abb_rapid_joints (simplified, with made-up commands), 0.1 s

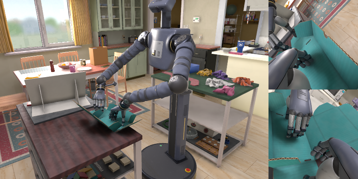R joints 38 35 -62 88 71 -39 -29, 527 -70 871, 8 15 -99, 45 88 17, 50, tips 15 14 124, 21 79 125, 4 80 126, -13 80 122, -27 82 109. L joints 53 40 -90 93 74 -31 -36, 472 85 836, 15 1 -99, -15 99 -1, 81, tips 13 4 124, 19 -95 125, 4 -90 125, -12 -92 121, -27 -94 107. Torso joints 810. Base. Camera 901 1135 1468, -44 -83 -34, -88 47 -2
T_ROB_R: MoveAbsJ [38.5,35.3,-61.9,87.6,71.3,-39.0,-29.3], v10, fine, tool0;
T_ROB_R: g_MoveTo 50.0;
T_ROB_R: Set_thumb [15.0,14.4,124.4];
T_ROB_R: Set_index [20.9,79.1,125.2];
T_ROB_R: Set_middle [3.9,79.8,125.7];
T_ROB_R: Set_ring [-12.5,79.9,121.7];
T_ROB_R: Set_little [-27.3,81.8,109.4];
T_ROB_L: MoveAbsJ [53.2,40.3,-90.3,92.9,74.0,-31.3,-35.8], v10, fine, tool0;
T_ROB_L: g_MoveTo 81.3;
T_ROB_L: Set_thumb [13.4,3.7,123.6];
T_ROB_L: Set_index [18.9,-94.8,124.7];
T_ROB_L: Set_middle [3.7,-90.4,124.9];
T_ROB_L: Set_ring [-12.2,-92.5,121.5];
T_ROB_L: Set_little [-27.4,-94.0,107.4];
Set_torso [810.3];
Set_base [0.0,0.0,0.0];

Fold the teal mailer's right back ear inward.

T_ROB_R: MoveAbsJ [36.8,38.6,-60.9,90.6,71.5,-38.1,-28.2], v150, fine, tool0;
T_ROB_R: Set_thumb [15.0,13.9,124.6];
T_ROB_R: Set_index [21.5,79.3,125.2];
T_ROB_R: Set_middle [4.0,79.7,125.9];
T_ROB_R: Set_ring [-12.6,80.2,121.7];
T_ROB_L: MoveAbsJ [52.2,39.9,-90.7,91.1,76.5,-30.0,-39.0], v100, fine, tool0;
T_ROB_L: g_MoveTo 66.6;
T_ROB_L: Set_thumb [15.4,-5.3,124.6];
T_ROB_L: Set_index [20.9,-90.8,125.7];
T_ROB_L: Set_middle [3.7,-90.6,125.0];
T_ROB_L: Set_ring [-12.2,-92.7,121.5];
T_ROB_L: Set_little [-27.3,-94.2,107.5];
Set_torso [809.5];
